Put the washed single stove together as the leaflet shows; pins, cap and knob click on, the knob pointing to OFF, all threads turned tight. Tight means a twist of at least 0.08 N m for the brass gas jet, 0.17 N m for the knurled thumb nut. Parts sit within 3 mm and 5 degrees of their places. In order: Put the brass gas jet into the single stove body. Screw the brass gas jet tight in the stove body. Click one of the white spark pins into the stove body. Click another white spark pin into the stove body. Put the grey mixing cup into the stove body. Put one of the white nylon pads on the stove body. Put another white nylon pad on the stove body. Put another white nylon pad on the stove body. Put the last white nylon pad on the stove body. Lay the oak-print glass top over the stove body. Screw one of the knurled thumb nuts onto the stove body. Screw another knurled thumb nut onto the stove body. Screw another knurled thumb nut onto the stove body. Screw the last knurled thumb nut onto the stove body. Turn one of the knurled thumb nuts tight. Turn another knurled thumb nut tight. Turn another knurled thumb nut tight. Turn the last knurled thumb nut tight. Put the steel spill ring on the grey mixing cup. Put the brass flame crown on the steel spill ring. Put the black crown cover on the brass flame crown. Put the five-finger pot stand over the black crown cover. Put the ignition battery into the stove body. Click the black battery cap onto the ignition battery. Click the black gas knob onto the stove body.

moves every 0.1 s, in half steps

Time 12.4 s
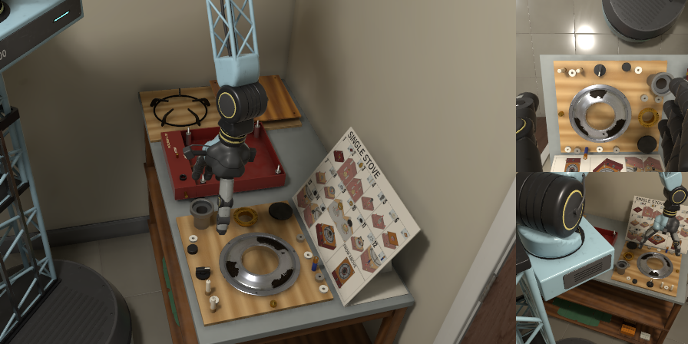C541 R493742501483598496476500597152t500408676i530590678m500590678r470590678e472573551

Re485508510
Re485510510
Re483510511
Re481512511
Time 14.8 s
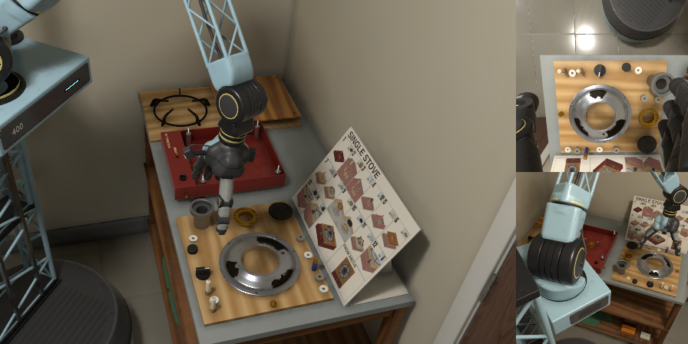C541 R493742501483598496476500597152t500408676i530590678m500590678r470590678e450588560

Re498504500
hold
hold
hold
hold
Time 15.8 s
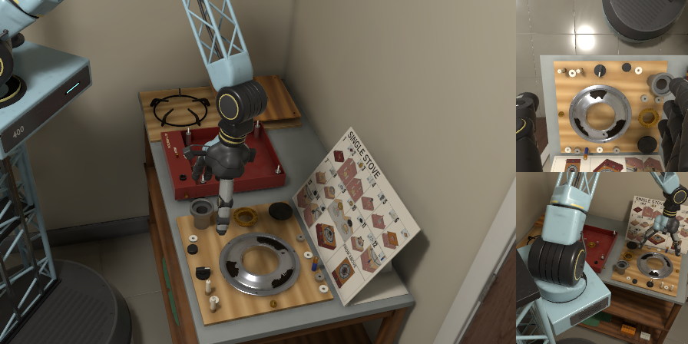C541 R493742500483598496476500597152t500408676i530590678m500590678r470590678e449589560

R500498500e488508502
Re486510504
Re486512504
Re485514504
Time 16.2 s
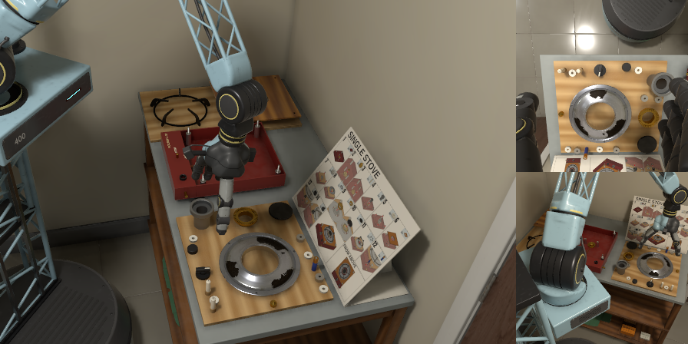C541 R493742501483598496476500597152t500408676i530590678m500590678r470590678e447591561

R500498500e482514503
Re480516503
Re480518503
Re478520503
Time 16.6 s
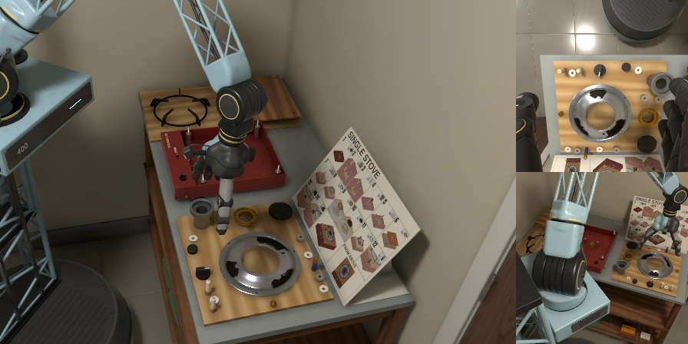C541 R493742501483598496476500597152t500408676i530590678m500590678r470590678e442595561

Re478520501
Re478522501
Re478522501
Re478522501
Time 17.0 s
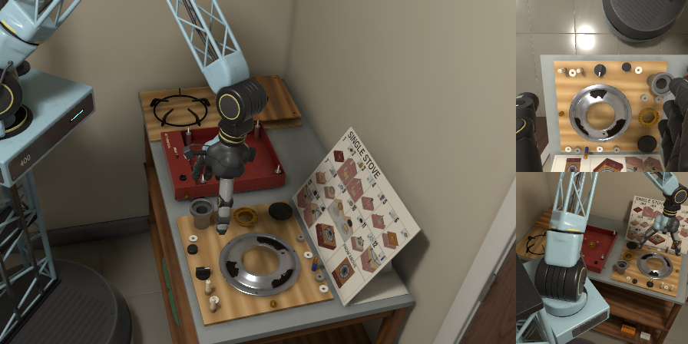C541 R493742501483598496476500597152t500408676i530590678m500590678r470590678e437599562

Re478522501
Re478524501
Re478526501
Re478526499
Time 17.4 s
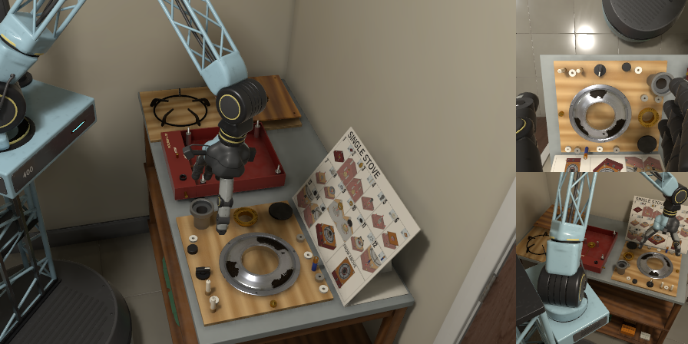C541 R493742501483598496476500597152t500408676i530590678m500590678r470590678e432604562

Re478526499
Re478526499
Re477526497
Re479526497
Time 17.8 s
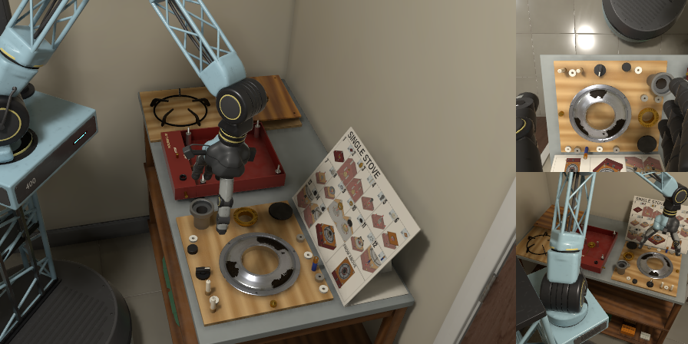C541 R493742501483598496476500597152t500408676i530590678m500590678r470590678e427610561

Re479526497
R500500498e479528497
Re479530497
Re481526497
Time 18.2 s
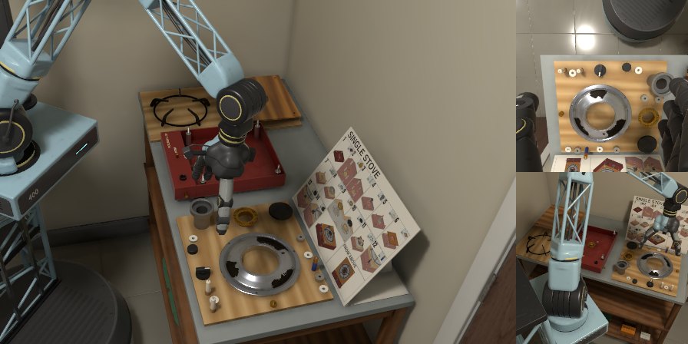C541 R493742500483598496476500597152t500408676i530590678m500590678r470590678e422616561

Re486520498
R500502500e492516499
Re494514499
R500502500e494512499
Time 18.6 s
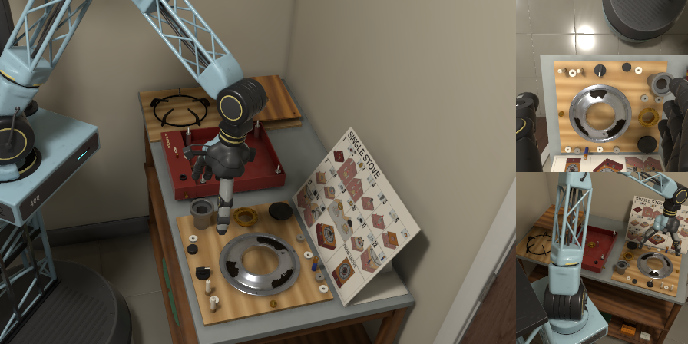C541 R493742500483598496476500597152t500408676i530590678m500590678r470590678e420619560

Re494508499
hold
hold
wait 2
Ri500503499r500503499
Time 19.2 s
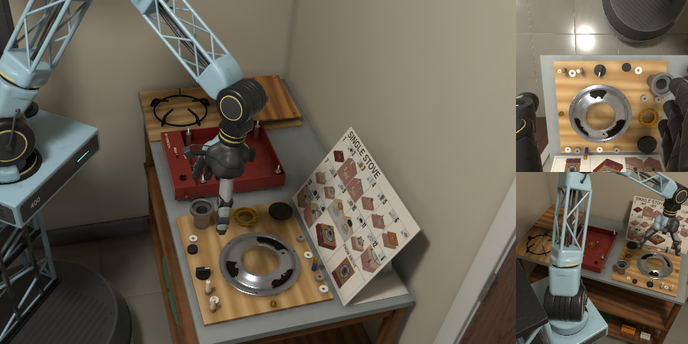C541 R493742501483598496476500597152t500408676i530590678m500590678r470590678e419620560

Ri500513494r500513494
Ri500520490r500520490
Ri500528483r500528483
Ri500521485r500521485
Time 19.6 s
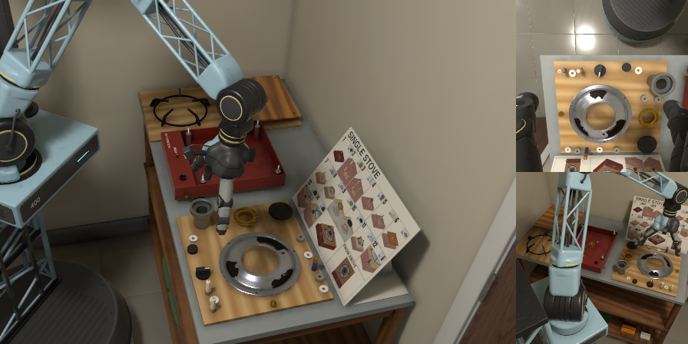C541 R493742501483598496476500597152t500407676i530616665m500590678r470616665e419620560

Ri500514489r500514489
Ri500505496r500505496
Ri500505496r500505496
Ri500503497r500503497
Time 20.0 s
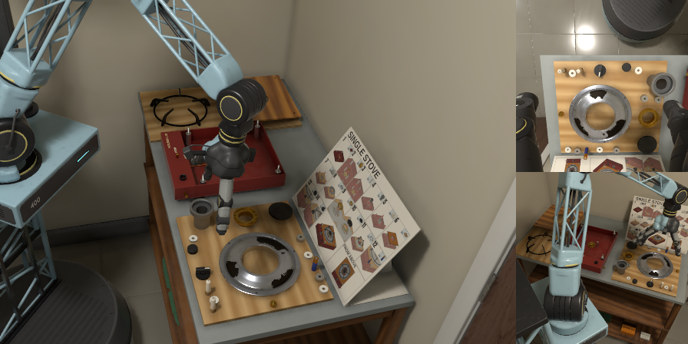C541 R493742501483598496476500597152t500407676i530623658m500590678r470623658e419620560

R502502498500502500500t500504500m500496500
R504506497500506500500t500507500m500493500e512512512
R505510495500508500500t500510500m500491500e517518520
R508512497500510498500t500510500m500490500e519520519
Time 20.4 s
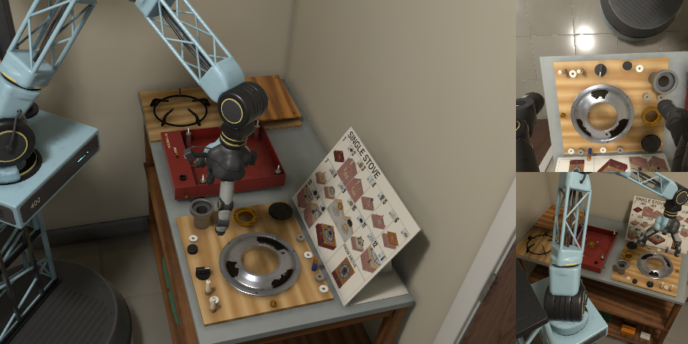C541 R494743500483598497481500598142t500416676i530622660m500581679r470622660e421623562

R509512494500510498500t500510499m500490499e521518517
R509512494500512500500t500508499m500490499e525520516
R509514493500514500500t500507500m500490500e527522518
R511516492500514498500t500506500m500490500e527524518
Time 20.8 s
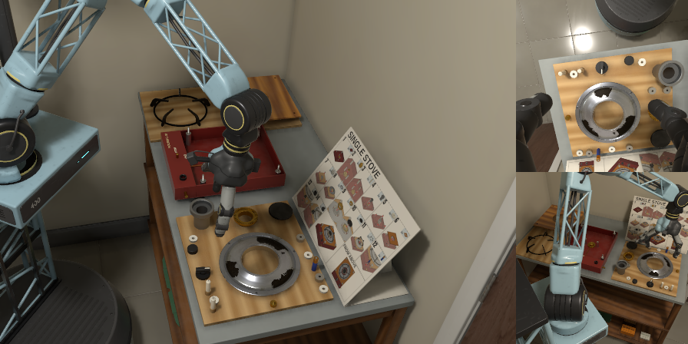C541 R496746499483599498490500600120t500426676i530622660m500568678r470622660e426627566

R513518490500516498500t500507500m500489500e528524512
R515520490500520498500t500507500m500488500e527522504
R517522489501522496500t500508499m500488500e526520500
R517524489501522496500t500508499m500488500e528520500
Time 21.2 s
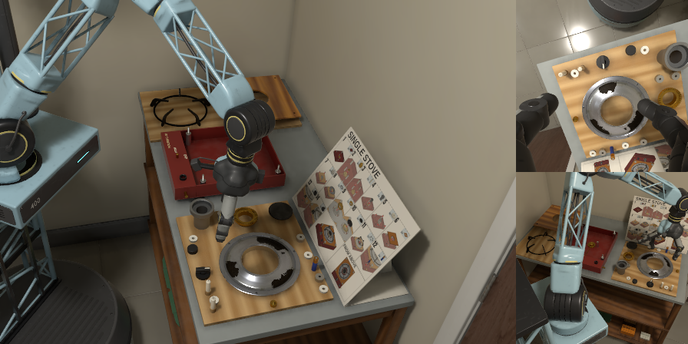C541 R499751496485599501506500600097t500434676i530622660m500554678r470622660e433632568

R517524489500522498500t500509500m500489497e528522498
R518526487500522498500t500509500m500489492
R519524489499522496500t500509500m500489487
R516524487499522496500t500509500m500490485
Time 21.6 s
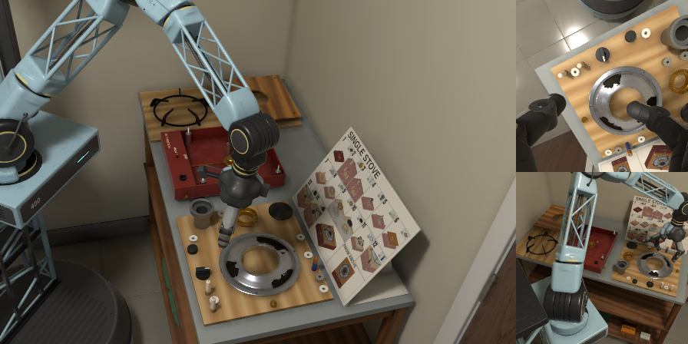C541 R503756494487599503523500597072t500443676i530622660m500539667r470622660e439637567

R516524487500524498500t500509499m500490490
R517524489500524498500t500510495m500490495
R517524489497522496500t500511490m500491499
R517524489497522496500t500511486m500495500
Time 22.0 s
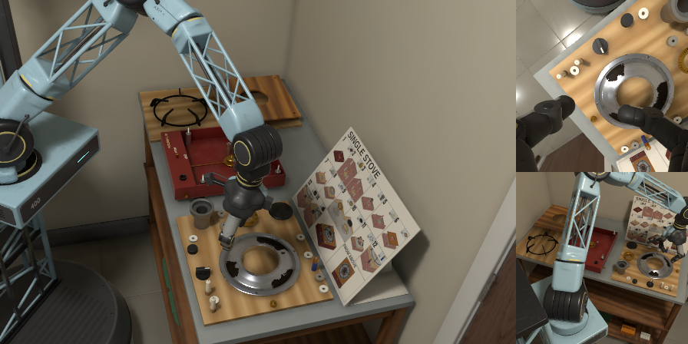C541 R507762492489599504540500592047t500457669i530622660m500527660r470622660e444642567

R519524489500522498500t500511486m500496500
R518524487500522498500t500510491
R516524487499524496500t500508496
R517524489497524496500t500506499
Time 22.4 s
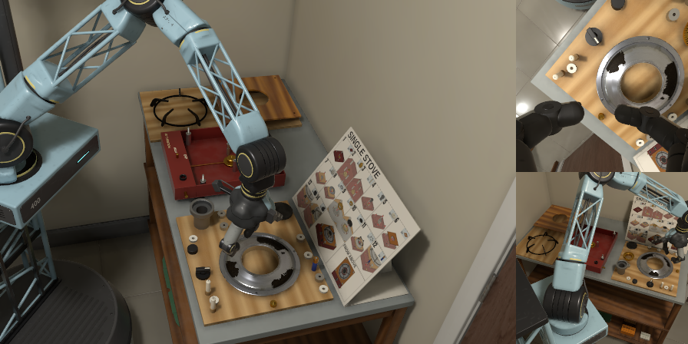C541 R511767489492599506556500583033t500469657i530622660m500525660r470622660e450648566

R517524489498522498500t500505501
R519524489500522498500t500504501i500504496r500504496
R516524487499522496500
R517524489497522496500
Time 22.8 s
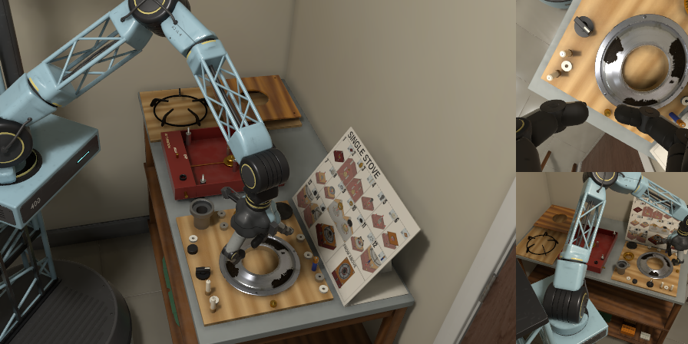C541 R515772487494600506569500572029t500473658i530622660m500524660r470622660e455653566

R517524489498524498500i500503497r500503497
R519526489498524498500
R519524489498522498500
R517524489498522498500
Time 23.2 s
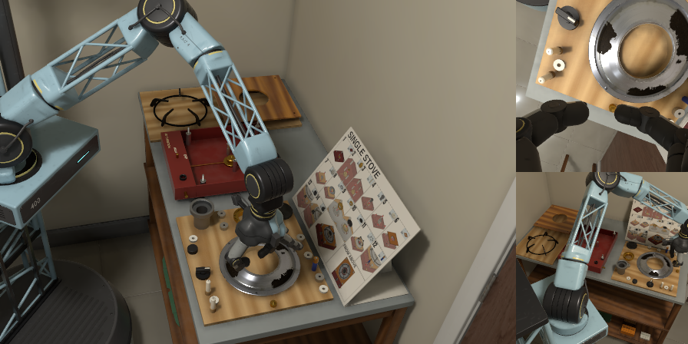C541 R519778484495600505581501559028t500473658i530621660m500524660r470621660e459660566

R517524489500522498500i500503497r500503497
R517524489500522498500
R519524489497524496500
R517524489498524498500i500503497r500503497
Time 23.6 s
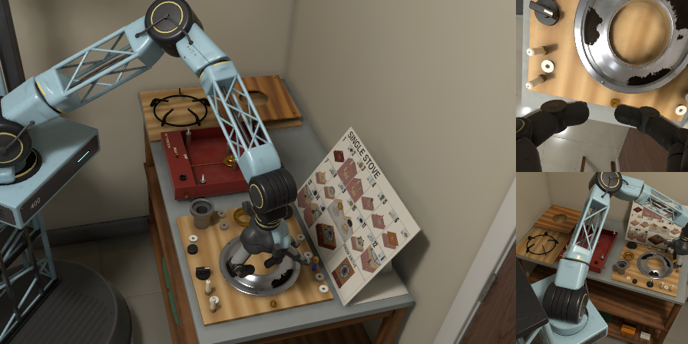C541 R523783482498600504590500543028t500473658i530620661m500524660r470620661e463666565

R517524489498522498500
R516524487498522498500i500503497r500503497
R519524489498522498500i500503497r500503497
R519524489498524498500i500506494r500503497
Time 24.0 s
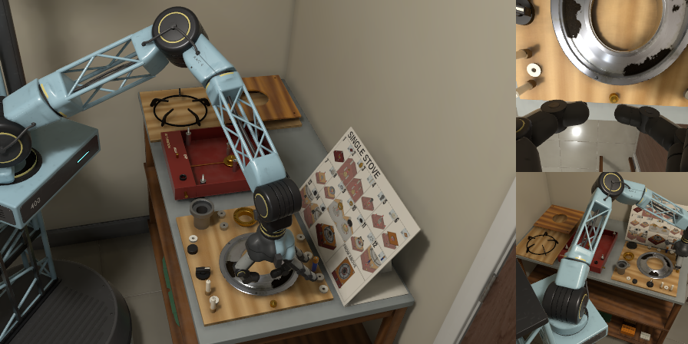C541 R527789479499600503596501527028t500473658i530618663m500524660r470617663e467672564

R517524489498522498500r500503497
R517522489498520498500r500504497
R515520490498520498500
R513518492498518498500
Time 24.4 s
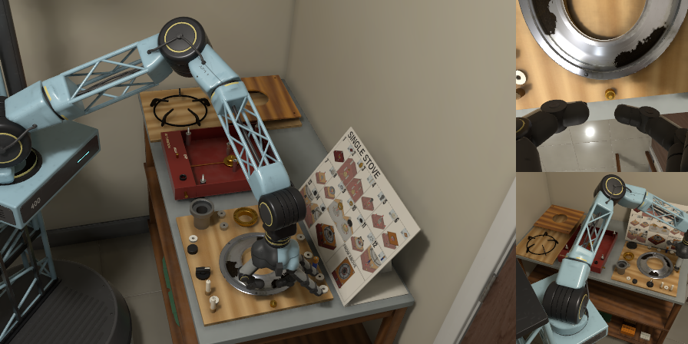C541 R530793477500600502599500511028t500473658i530619662m500524660r470619662e470678564

R511516494498514500500r500505496
R511514494498512500500r500505496
R509512494498512498500r500504496
R507512495498512498500
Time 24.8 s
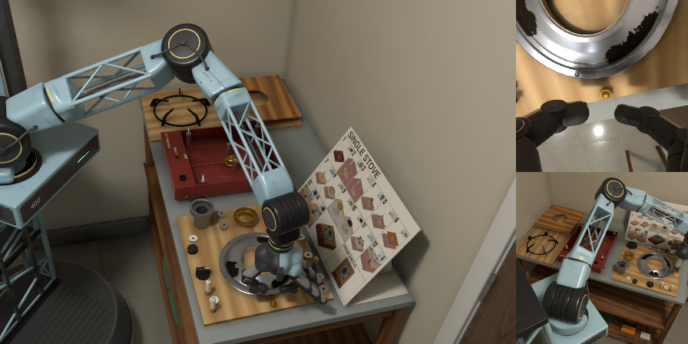C541 R533797476500600500600500501028t500473658i530619662m500524660r470622659e472682564

R507510495500510500500r500503497
R507508495500508500500r500503497
R504506497
R500502500500502500500
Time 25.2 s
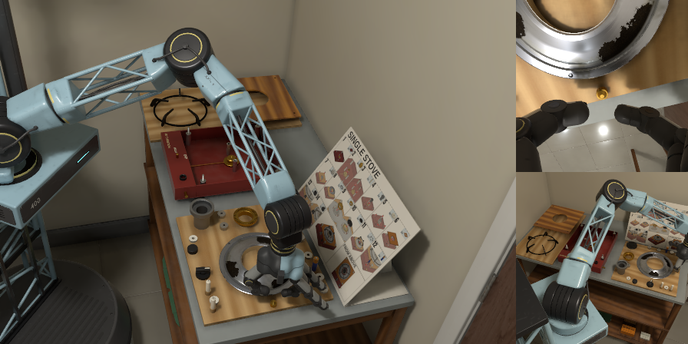C541 R534798475500600500600500496028t500473658i530619662m500524660r470621660e473684563

R500500498
Rr500503497
hold
R500514502
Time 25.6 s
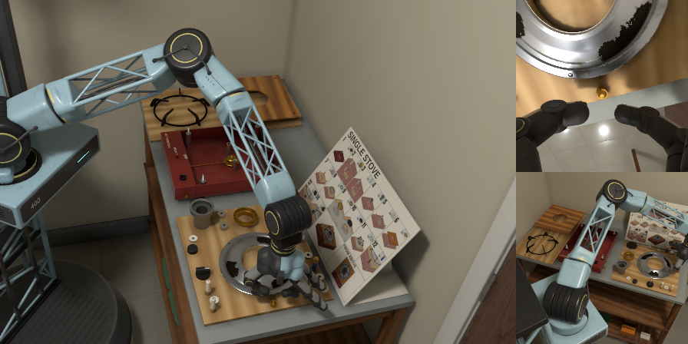C541 R534798475500600500600500496028t500473658i530619662m500524660r470620661e473685563

R502538502500500498500r500503497
R502552502
R500548500r500503497
R500530500r500506494
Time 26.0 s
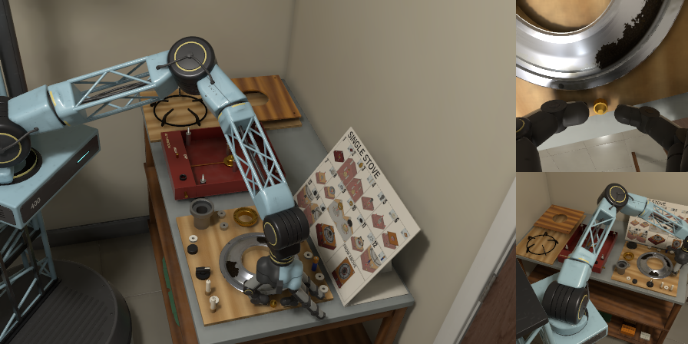C541 R534808475500600500600500496028t500473658i530619662m500524660r470618663e475690562

R498512500
hold
R500500500
Rt500504500m500496500
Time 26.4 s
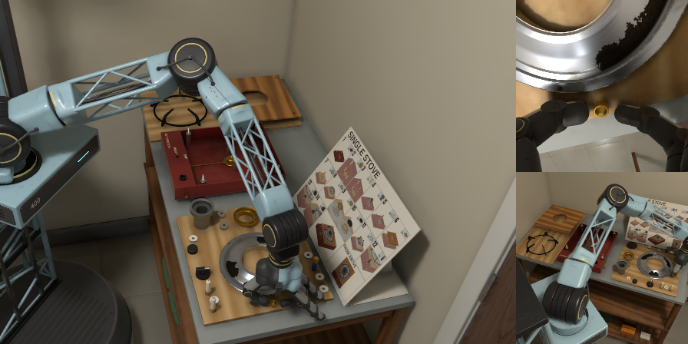C541 R534809475500600500600500496028t500473658i530619662m500524660r470619662e475690562

R500500500t500505500m500495500r500506495
Rm500495500
Rt500504500m500495500
Rt500503500m500495500
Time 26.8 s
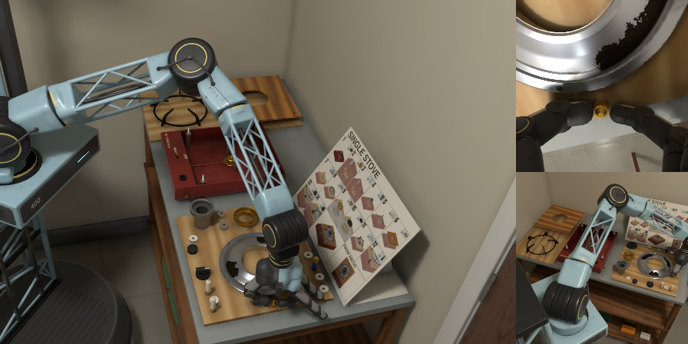C541 R534809475500600500600500496017t500478658i530619662m500518660r470624657e475690562

Rt500503500m500495500
Rt500499499m500499499
Rt500501498i500504496m500497498r500498501
Ri500501500r500495504
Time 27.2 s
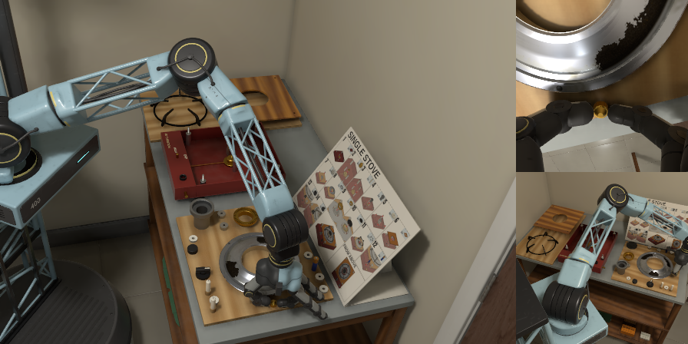C541 R534809476500600500600500496015t500479658i530619662m500516660r470623659e475690562

Rt500503499i500498501m500496499r500493506
R500498500i500497502r500492506
Ri500494504r500492506
R500490500i500492506m500496498r500493505
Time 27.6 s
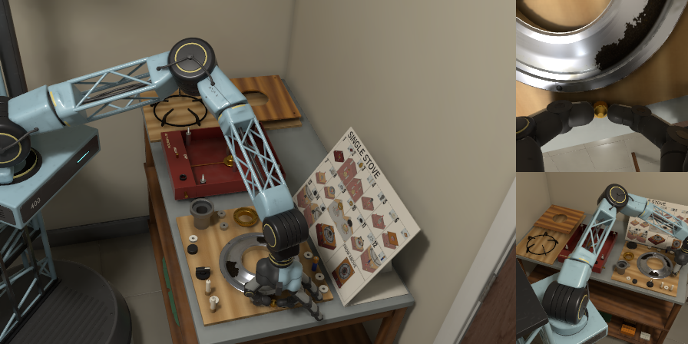C541 R534809476500600500600500496014t500479658i530615665m500516660r470614666e475690562

R500478500i500492505r500492505e494482501
R498468500i500493504e492478501
R498466498r500495503e492480503
R500474498t500503499i500497502e494486503
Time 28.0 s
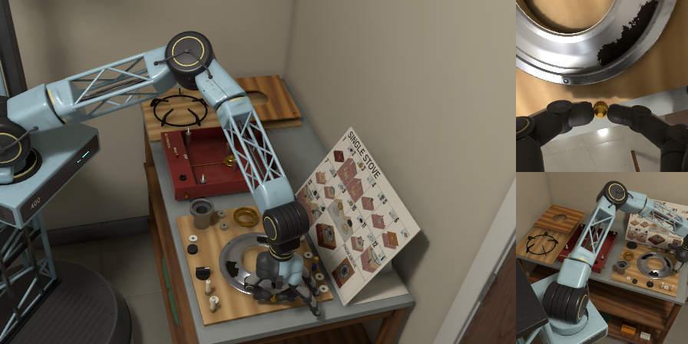C541 R534802476501600500600499496013t500479658i530607670m500516660r470607670e474686563

Re498494500
hold
hold
R499498504
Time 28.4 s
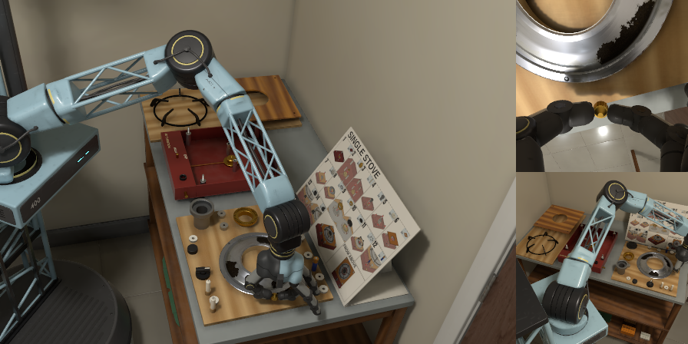C541 R534802475500600500600500496013t500479658i530605671m500516660r470606671e474686563

R488496528500494500500
R478492554498486500500
R471488575498480500500
R469488586500478502500
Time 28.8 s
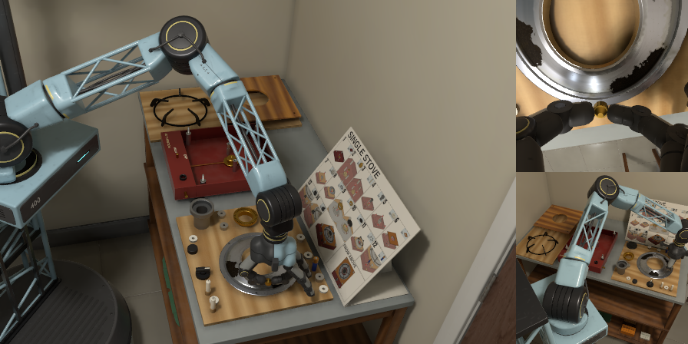C541 R529800488501600499600499507013t500479658i530605671m500516660r470606671e469681571

R466488594500476502500
R465486601500476502500
R464484605500474502500
R466484605500474500500
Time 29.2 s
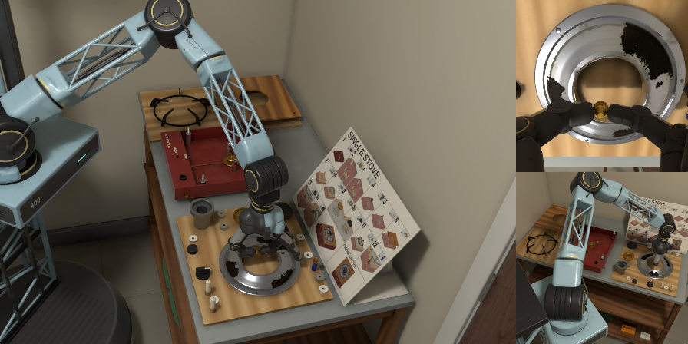C541 R522797510500600499597500526013t500479658i530605671m500516660r470606671e458672587

R468486604500474502500
R470486604500474502500
R472486604500474502500e439464550
R472484606500474502500
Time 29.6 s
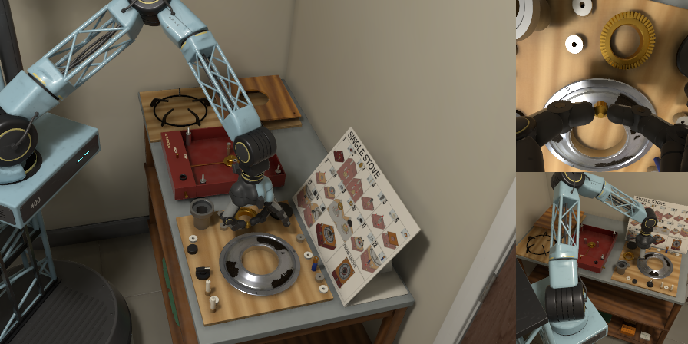C541 R515794533500600499589500545013t500479658i530605671m500516660r470606671e445664600

R474484605502474502500
R476486605500474502500
R478484607500474500500
R478484607500474500500
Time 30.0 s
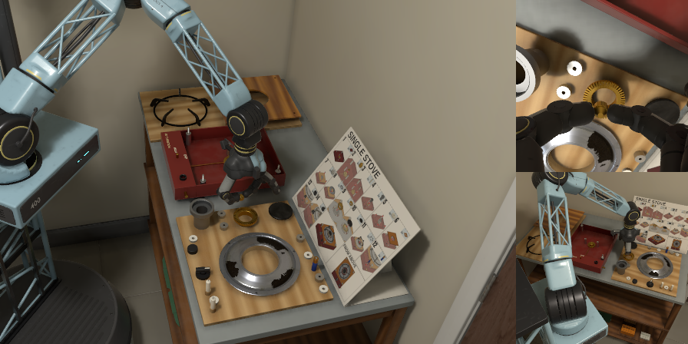C541 R510790557500600499579500562013t500479658i530605671m500516660r470606671e430659610

R480484606500474502500
R482486606502474502500
R483486608502472502500
R483484608500472500500
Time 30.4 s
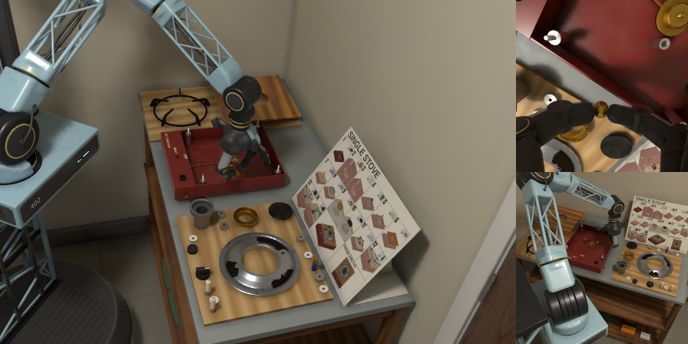C541 R505787580500600499564501577013t500479658i530605671m500516660r470606671e417655618

R487484609500474500500
R488486607500474500500
R491486601502474502500
R491486597502476502500
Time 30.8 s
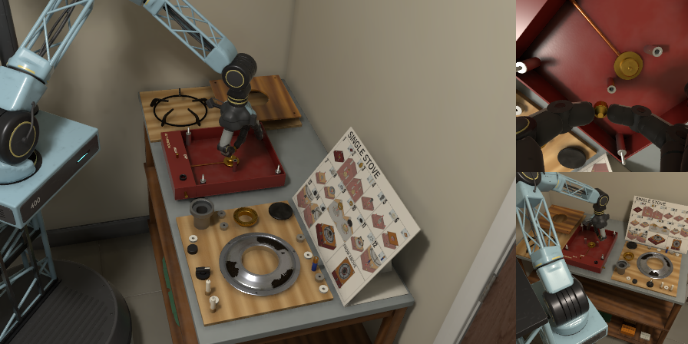C541 R503784603499600499548501588013t500479658i530605671m500516660r470606671e407655624

R495488584500480500500e474498512
R495490570500484500500
R498494539502490500500
R500498512
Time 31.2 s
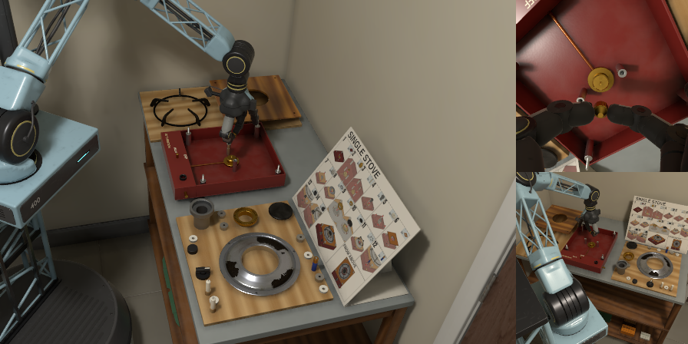C541 R502782616500600499539501592013t500479658i530605671m500516660r470606671e402655626

hold
hold
R500516498
R499536496
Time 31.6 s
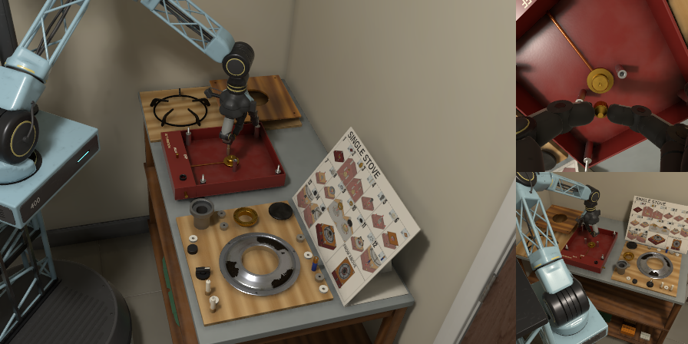C541 R502785615500600500539501592013t500479658i530605671m500516660r470606671e403656626

R497554496
R497560496502498500500
R497554496
R500540498
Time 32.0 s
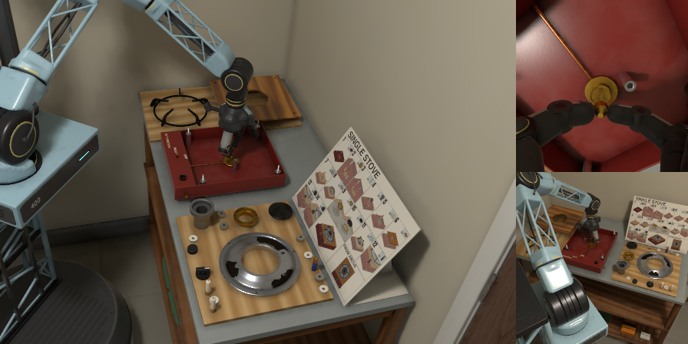C541 R502797615500600500538500593013t500479658i530605671m500516660r470606671e407661628

R498522498
hold
hold
hold
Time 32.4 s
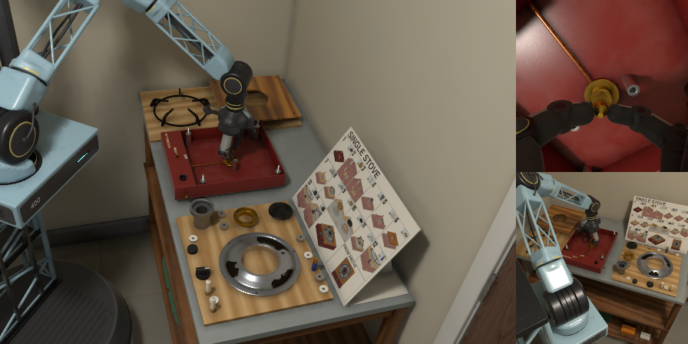C541 R501798615500600500538500593013t500479658i530605671m500516660r470606671e408662628

R500514500
R502528502
R502522502
hold
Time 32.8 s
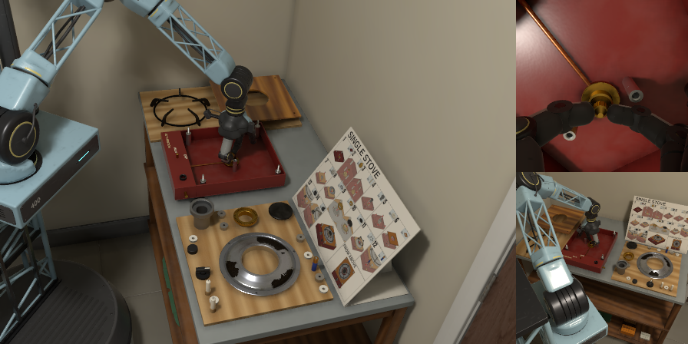C541 R502802615500600500538500592013t500479658i530605671m500516660r470606671e410665629

hold
hold
R500500498500536500500i500501499m500494498
R500500498500574500500t500505498i500499500m500491496r500499501
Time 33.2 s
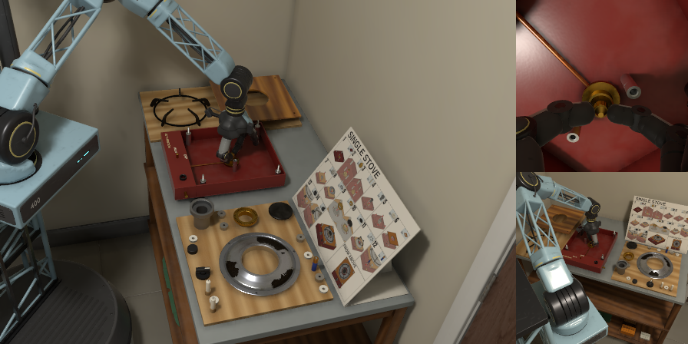C541 R502802615500600500555500584013t500480658i530605671m500516660r470606671e409666630

R500500500498586500500t500507497i500496502m500488494r500495503
R500500498500586500500i500494504r500493503
R500500498500588500500t500507497i500493504m500488494r500494503
R500502498500586500500i500494503r500494503
